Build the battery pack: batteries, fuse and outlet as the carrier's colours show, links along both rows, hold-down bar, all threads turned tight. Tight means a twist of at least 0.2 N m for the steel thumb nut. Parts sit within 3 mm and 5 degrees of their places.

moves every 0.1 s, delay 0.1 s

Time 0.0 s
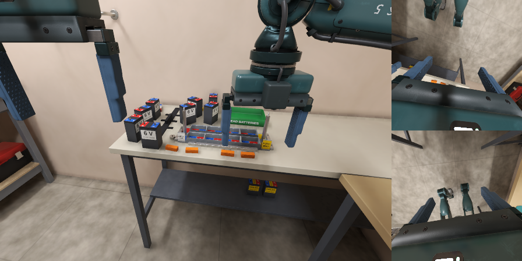C529 R531546319500600501600500495110e596504283 L463523299501600500400501504110e400487262 E502529

hold
R500498500 L500498500
R500492500e500492500 L500492500e500492500
R500483500e500483500 L500483500e500483500
R500476500e500477500 L500476500e500477500
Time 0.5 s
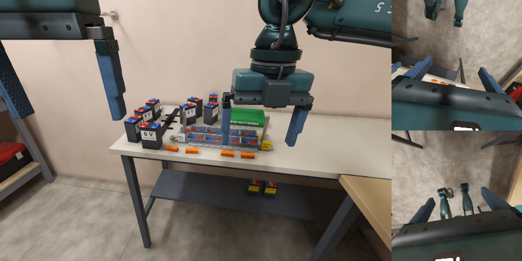C529 R531545319500600501600500495110e596505283 L463522299501600500400501504110e400488262 E502529

R500473500e499476500 L500473500e501477500
R500475500e499477500 L500475500e501478500
R500477500e500478500 L500477500e500478500
R500479500e500478500 L500479500e500478500
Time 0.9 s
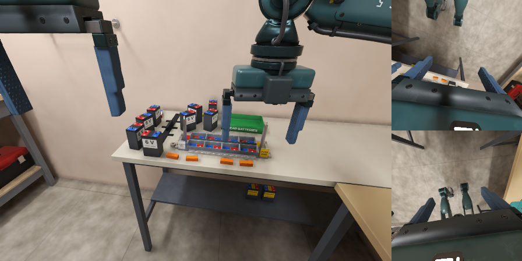C529 R531544319500600501600500495110e595505283 L463521299501600500400501504110e400488262 E502529

R500479500e500479500 L500479500e500478500
R500480500e500479500 L500480500e500479500
R500483500e501480500 L500483500e499480500
R500490500e502485501 L500490500e498485500
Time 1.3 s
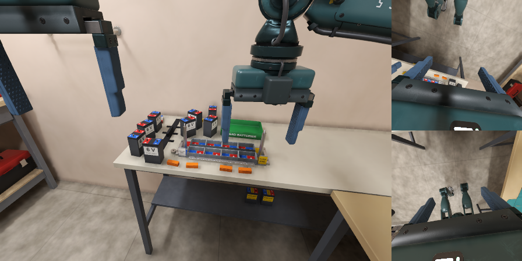C529 R531544319500600501600500495110e595505283 L463521299501600500400501504110e400488262 E502529

hold
hold
hold
hold
